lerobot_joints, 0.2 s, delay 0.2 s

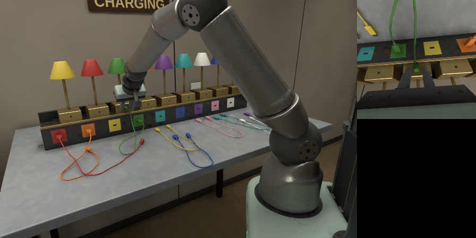R joints -21 33 -51 102 18 16 13, 624 -263 125, 48 -50 -72, 72 70 0, 26. Torso joints 383. Base. Camera 177 584 377, 24 -92 -32, -97 -25 -3
{"j1.pos": -20.7, "j2.pos": 32.6, "j3.pos": -51.4, "j4.pos": 102.3, "j5.pos": 18.5, "j6.pos": 16.2, "j7.pos": 13.2, "grip.pos": 23, "t1.pos": 383.5, "forward.pos": 0.0, "left.pos": 0.0, "turn_left.pos": 0.0}

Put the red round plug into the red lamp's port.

{"j1.pos": -22.1, "j2.pos": 31.7, "j3.pos": -52.6, "j4.pos": 103.4, "j5.pos": 18.0, "j6.pos": 15.9, "j7.pos": 13.5, "grip.pos": 23, "t1.pos": 383.6, "forward.pos": 0.0, "left.pos": 0.1, "turn_left.pos": 0.0}
